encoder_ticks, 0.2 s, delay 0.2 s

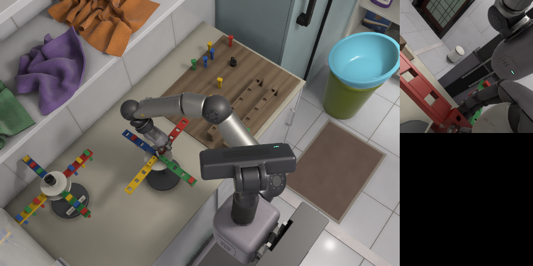R joints 132 8 35 73 164 104 29, 445 -69 988, -1 -3 -100, -100 -5 1, 10, tips 13 26 104, 19 49 105, 7 49 105, -8 36 47. Torso joints 700. Base. Camera -106 313 2282, 33 -34 -88, -77 -64 -4
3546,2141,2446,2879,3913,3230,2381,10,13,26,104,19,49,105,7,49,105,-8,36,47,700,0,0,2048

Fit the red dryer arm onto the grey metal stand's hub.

3524,2162,2468,2874,3905,3226,2413,0,15,51,94,18,38,101,4,35,98,-8,37,47,700,0,0,2048
